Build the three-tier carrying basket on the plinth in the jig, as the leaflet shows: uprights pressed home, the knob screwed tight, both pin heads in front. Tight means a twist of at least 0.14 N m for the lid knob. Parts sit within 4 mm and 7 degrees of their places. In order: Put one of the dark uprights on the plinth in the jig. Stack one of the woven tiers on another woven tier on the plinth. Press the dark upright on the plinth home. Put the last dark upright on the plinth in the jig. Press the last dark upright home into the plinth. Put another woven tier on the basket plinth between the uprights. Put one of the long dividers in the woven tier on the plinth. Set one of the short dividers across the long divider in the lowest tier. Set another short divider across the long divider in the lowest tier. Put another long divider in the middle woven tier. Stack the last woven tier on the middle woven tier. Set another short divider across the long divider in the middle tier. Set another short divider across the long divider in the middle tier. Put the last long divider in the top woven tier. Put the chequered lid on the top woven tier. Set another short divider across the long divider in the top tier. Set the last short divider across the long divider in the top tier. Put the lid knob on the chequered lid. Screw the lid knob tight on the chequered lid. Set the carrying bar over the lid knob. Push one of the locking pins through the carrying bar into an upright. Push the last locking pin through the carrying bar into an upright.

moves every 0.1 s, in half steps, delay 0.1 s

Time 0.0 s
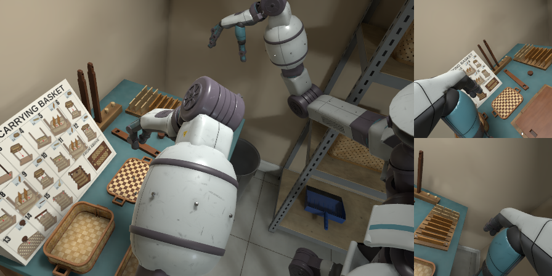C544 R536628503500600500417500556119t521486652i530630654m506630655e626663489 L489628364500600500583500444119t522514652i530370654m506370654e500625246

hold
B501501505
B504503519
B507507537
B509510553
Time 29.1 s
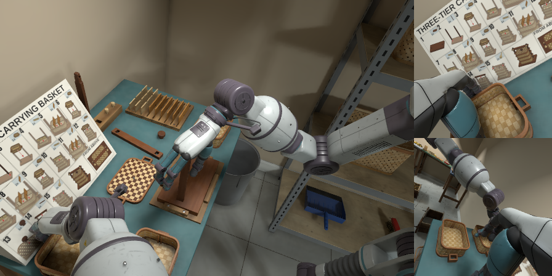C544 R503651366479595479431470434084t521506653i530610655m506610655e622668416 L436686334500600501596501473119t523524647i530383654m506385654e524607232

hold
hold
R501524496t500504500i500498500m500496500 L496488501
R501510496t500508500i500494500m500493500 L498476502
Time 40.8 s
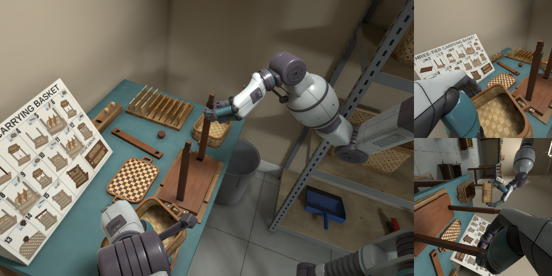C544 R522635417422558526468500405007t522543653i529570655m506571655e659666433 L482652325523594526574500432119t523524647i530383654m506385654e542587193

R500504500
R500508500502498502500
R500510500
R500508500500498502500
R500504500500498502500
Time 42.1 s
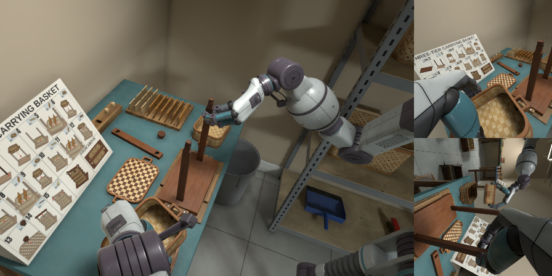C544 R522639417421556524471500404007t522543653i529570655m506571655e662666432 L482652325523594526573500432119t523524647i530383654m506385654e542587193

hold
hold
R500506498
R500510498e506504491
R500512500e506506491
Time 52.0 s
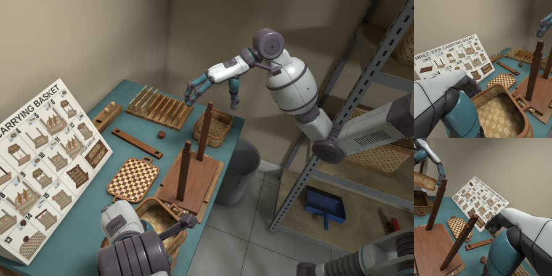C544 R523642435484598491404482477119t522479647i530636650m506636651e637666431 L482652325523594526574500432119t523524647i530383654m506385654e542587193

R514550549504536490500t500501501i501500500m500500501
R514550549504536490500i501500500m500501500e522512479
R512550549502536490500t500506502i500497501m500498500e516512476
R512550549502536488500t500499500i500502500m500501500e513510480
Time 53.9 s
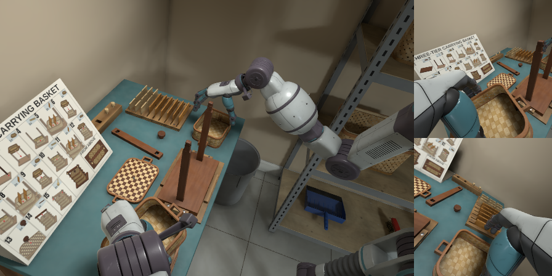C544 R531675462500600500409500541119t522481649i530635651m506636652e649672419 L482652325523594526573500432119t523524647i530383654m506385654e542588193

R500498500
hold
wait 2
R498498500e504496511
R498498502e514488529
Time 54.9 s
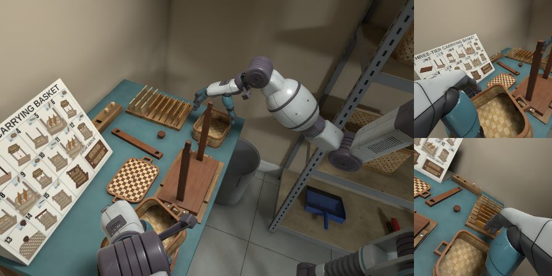C544 R530674462500600500409500541119t522481649i530635651m506636652e654669428 L482652325523594526573500432119t523524647i530383654m506385654e542588193

Re521482532
R502502498
hold
R500500500
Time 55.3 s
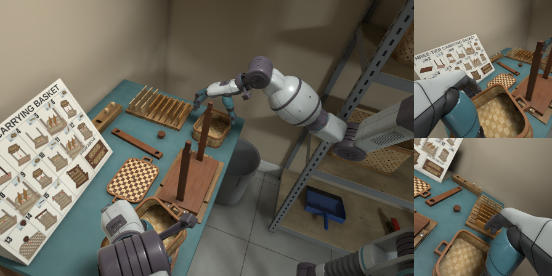C544 R531675462500600500409500541119t522481649i530635651m506636652e658665435 L482652325523594526573500432119t523524647i530383654m506385654e542587193

hold
hold
R500506502
R500514502
R500526502
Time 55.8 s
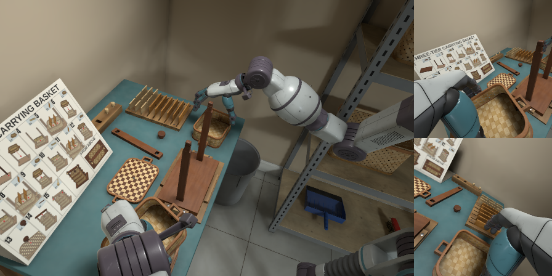C544 R531675462500600500409500541119t522481649i530635651m506636652e658665435 L482652325523594526573500432119t523524647i530383654m506385654e542587193

R497536504
R497542504
R500540502
R502530500500502502500
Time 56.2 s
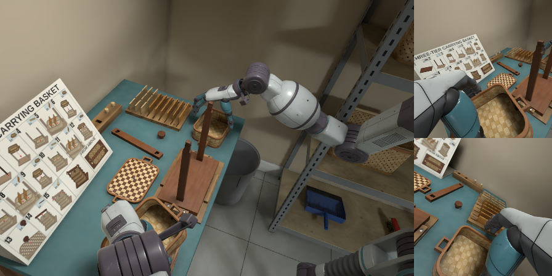C544 R530681463500600500409500541119t522481649i530635651m506636652e659666433 L482652325523594526573500432119t523524647i530383654m506385654e542587193

R502522500
R500512500
hold
hold
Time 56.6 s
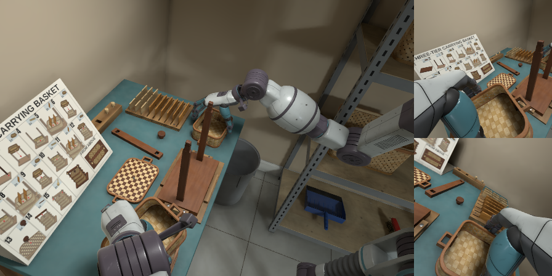C544 R530687463499600499409500542119t522480649i530635651m506636652e661667431 L482652325523594526573500432119t523524647i530383654m506385654e542587193

Ri500495502m500495502
Ri500485504m500482502
Rm500482502
Ri500490502
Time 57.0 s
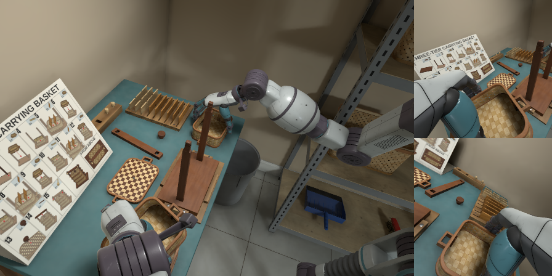C544 R530687463499600499409500542119t522480649i530625654m506624654e661667431 L482652325523594526573500432119t523524647i530383654m506385654e542587193

Ri500494500m500492500
Ri499492500m500489500
Ri499491500m500487500
Ri499490501m500487500
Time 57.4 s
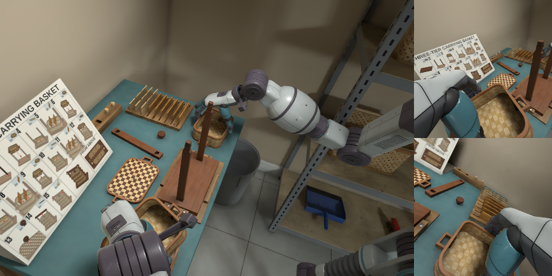C544 R530687463499600499409500542119t522478648i530618654m506618654e661667431 L482652325523594526573500432119t523524647i530383654m506385654e542587193

Ri500490501m500488500
Ri500491502
hold
hold
R500488500
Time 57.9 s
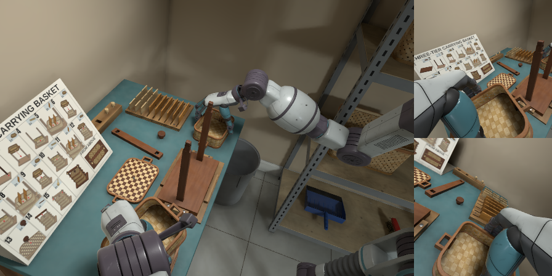C544 R530687463499600499409499542119t523475647i529614655m505614655e661667431 L482652325523594526573500432119t523524647i530383654m506385654e542587193

R500476500
R494460497
R485448494500498498500
R472428487
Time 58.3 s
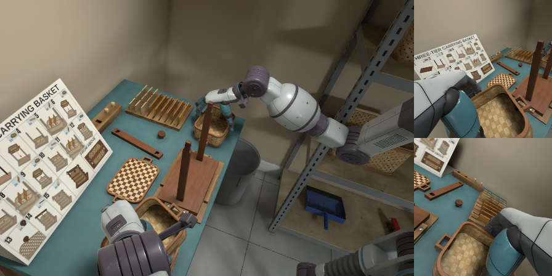C544 R530682463499600499409499542119t523475647i529614655m505614655e660666432 L482652325523594526573500432119t523524647i530383654m506385654e542587193

R462414484
R455408479500498500500
R451406478
R451402478500498500500
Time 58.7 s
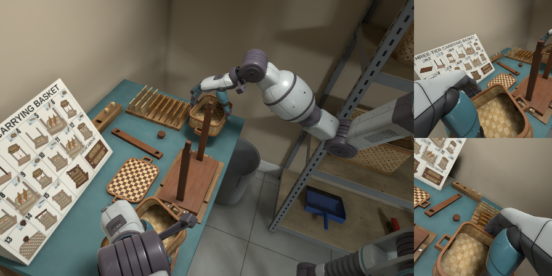C544 R523666459500600500409500541119t523475647i529614655m505614655e647663437 L482652325523594526573500432119t523524647i530383654m506385654e542587193

R451400476498498500500
R453400476498496500500
R454402474
R455402475500498500500
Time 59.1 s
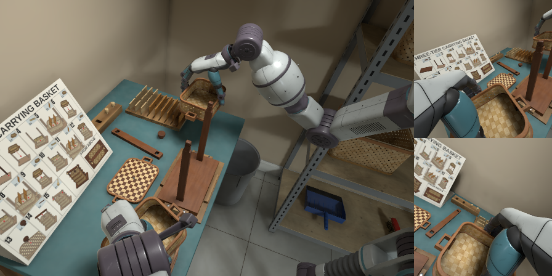C544 R512645454500600499408500539119t523475647i529614655m505614655e628657442 L482652325523594526573500432119t523524647i530383654m506385654e542587193

R458402471500498500500
R465402464500496500500
R471406455500496500500
R482418436500496500500
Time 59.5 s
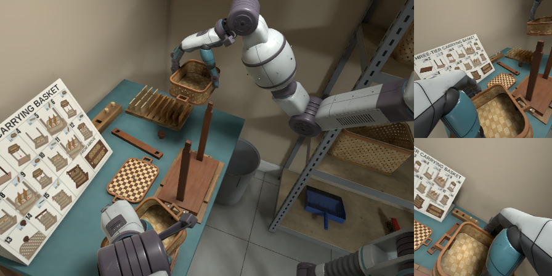C544 R503624448500600500407500537119t523475647i529614655m505614655e609648444 L482652325523594526573500432119t523524647i530383654m506385654e542587193

R495434418500496500500
R505454404500496500500e459484487
R513470395e481474515
R518486391498496500500e493470529
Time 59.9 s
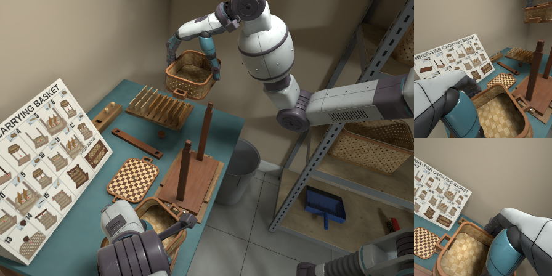C544 R502609432500600500406500535119t523475647i529614655m505614655e597642442 L482652325523594526573500432119t523524647i530383654m506385654e542587193

R519494394e496466538
R520504400e494466536
R519508410498498500500e493468529
R514516425e495482515
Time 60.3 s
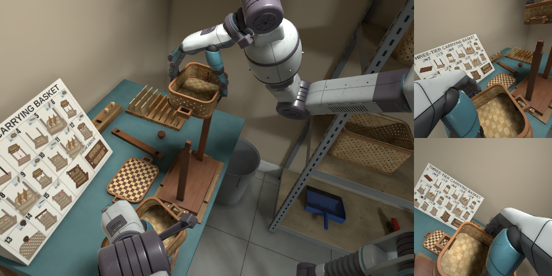C544 R506608409500600500406500533119t523475647i529614655m505614655e595635449 L483652325523594526573500432119t523524647i530383654m506385654e542588193

R511518445e497492506
R507520471e505498507
R502516490e510496514
R500512500498498500500e510496512
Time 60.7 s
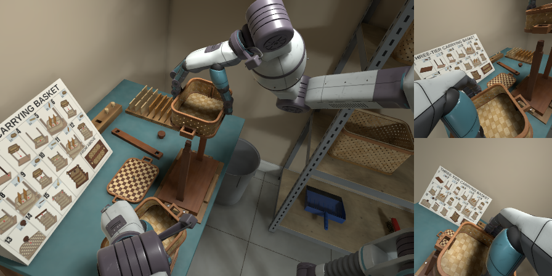C544 R509611397500600500405500533119t523475647i529614655m505614655e594632451 L482652325523594526573500432119t523524647i530383654m506385654e542587193

hold
hold
L500500498
R500500498
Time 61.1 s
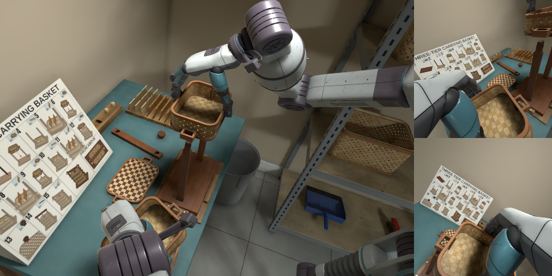C544 R509613397500600499405500532119t523475647i529614655m505614655e596631453 L482652325523594526573500432119t523524647i530383654m506385654e542587193

R504506499499500504500e513500510
R509514497499498506500e525498520
R506516499e522492524
R502512500e515486521
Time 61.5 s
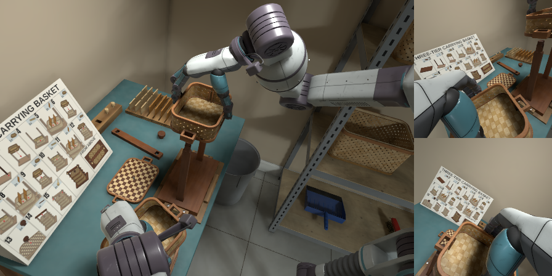C544 R509615397498600499405498531119t523475647i529614655m505614655e598631455 L482652325523594526573500432119t523524647i530383654m506385654e542588193

R500512500e511486520
R500514498e511486518
R500514500e511488518
R500510500e509486518
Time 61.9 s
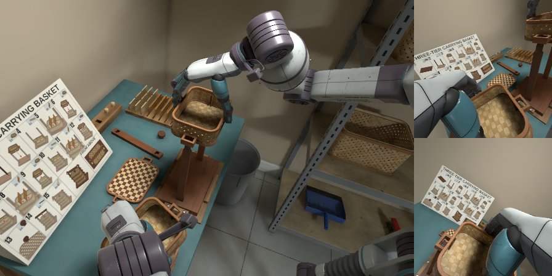C544 R509618396497600499405498531119t523475647i529614655m505614655e601628459 L482652325523594526573500432119t523524647i530383654m506385654e542588193

hold
R500502500
hold
hold
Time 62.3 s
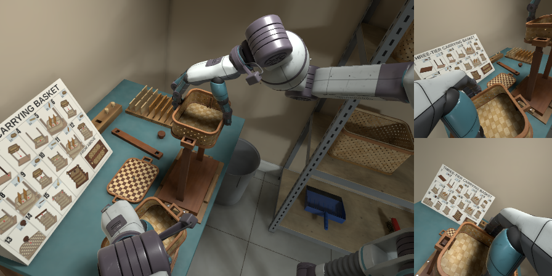C544 R509619397497600499405498531119t523475647i529614655m505614655e602626461 L482652325523594526573500432119t523524647i530383654m506385654e542587193

R500506500
R500514500
R500520500
R500522500
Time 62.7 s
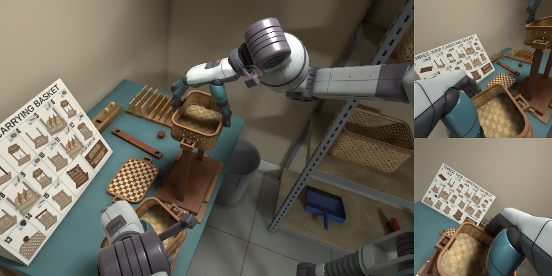C544 R509621397497600499405498531119t523475647i529614655m505614655e603627461 L482652325523594526573500432119t523524647i530383654m506385654e542587193

R500522500
R500520500
R500514500
R502510500
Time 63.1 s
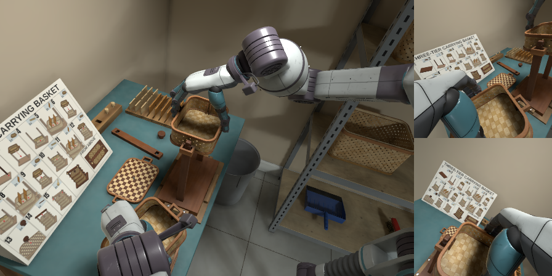C544 R509626397497600499405498531119t523475647i529614655m505614655e605629461 L482652325523594526573500432119t523524647i530383654m506385654e542587193

R502506500
hold
R500500500
hold
R500502500
R500510500
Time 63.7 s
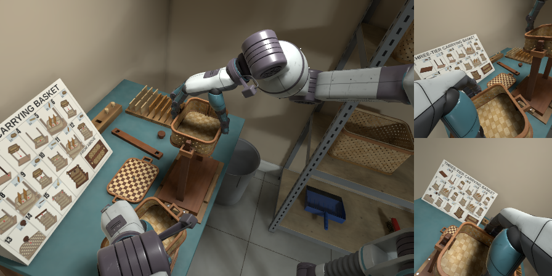C544 R509627397497600499405498531119t523475647i529614655m505614655e606630461 L482652325523594526573500432119t523524647i530383654m506385654e542587193

R500520500
R500540500
R500558500
R502576500
